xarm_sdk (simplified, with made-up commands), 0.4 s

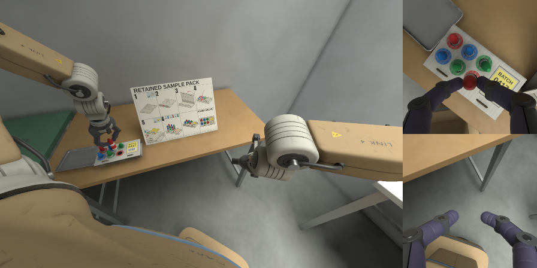R 422 10 126, 52 14 -84, 28 -96 1, 28, tips 0 -23 146, 0 22 146. L 269 576 126, 3 34 -94, 99 -10 -1, 14, tips 0 16 146, 0 -15 146. Base. Camera 94 39 570, 63 31 -71, 44 -90 0
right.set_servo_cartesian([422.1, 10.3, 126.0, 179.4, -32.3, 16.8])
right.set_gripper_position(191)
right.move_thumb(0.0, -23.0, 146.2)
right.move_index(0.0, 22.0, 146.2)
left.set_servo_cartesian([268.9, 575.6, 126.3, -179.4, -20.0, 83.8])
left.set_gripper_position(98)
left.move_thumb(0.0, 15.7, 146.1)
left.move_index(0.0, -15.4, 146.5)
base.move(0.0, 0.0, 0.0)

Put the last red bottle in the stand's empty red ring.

right.set_servo_cartesian([421.8, 10.8, 126.1, 179.5, -32.3, 16.8])
right.set_gripper_position(193)
right.move_thumb(0.0, -23.2, 146.1)
right.move_index(0.0, 22.3, 146.3)
left.set_servo_cartesian([272.2, 572.4, 99.4, -180.2, -19.7, 84.5])
left.set_gripper_position(0)
left.move_thumb(0.0, 9.0, 144.0)
left.move_index(0.0, -7.6, 143.7)
base.move(-0.2, -0.1, 0.0)
